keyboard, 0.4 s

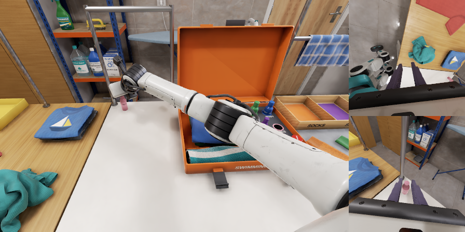R -237 389 611, -46 64 61, 80 0 60, 31. L -440 249 28, 18 96 23, -42 -14 89, 31. Base. Head -24 40. Camera 1271, 0 64 77, 100 0 0

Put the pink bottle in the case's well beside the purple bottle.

R> f1 w1 x4
